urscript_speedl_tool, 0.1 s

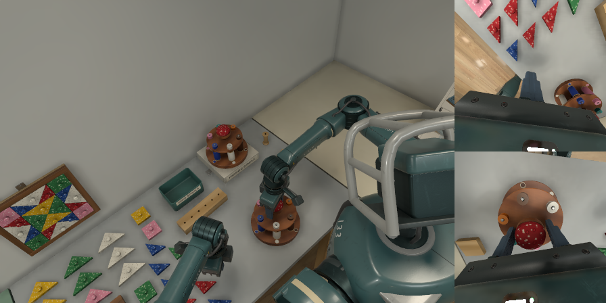R 39 975 561, 0 100 1, -53 0 -85, 61. L -132 929 358, -1 100 -1, 20 1 98, 0. Base. Camera 1089, -9 77 64, 99 12 0

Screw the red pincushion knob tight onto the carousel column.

speedl(in_tool([0.000, 0.000, 0.000, -0.01, 0.00, -2.05]), a=5) # right
rq_move(113) # right
speedl(in_tool([0.000, 0.000, 0.000, 0.00, 0.00, 0.00]), a=5) # left
rq_move(254) # left
set_base([0.000, 0.000, 0.00])
